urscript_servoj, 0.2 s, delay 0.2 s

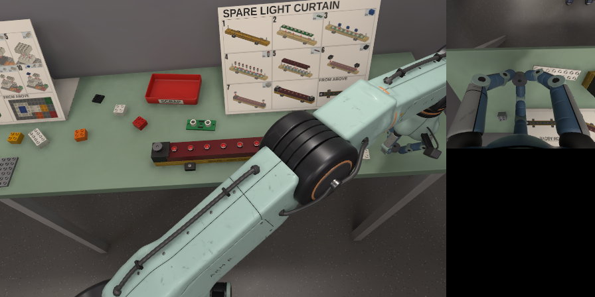R joints 58 59 38 7 77 -118, 348 -588 76, 0 -1 -100, 52 86 -1, 20, tips 0 -19 146, 14 9 146, -16 9 146. Torso joints 253. Base. Camera -29 -196 722, 53 5 -85, -3 -100 -7
servoj([1.0180, 1.0346, 0.6710, 0.1301, 1.3523, -2.0679])
rq_move(220)
set_thumb([0.000, -0.019, 0.146])
set_index([0.014, 0.009, 0.146])
set_middle([-0.016, 0.009, 0.146])
set_torso([0.253])
set_base([0.000, 0.000, 0.0000])

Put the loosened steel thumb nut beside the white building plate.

servoj([1.0099, 1.0594, 0.7358, 0.1310, 1.2542, -2.0713])
rq_move(247)
set_thumb([0.001, -0.006, 0.139])
set_index([0.002, 0.000, 0.139])
set_middle([-0.004, 0.001, 0.139])
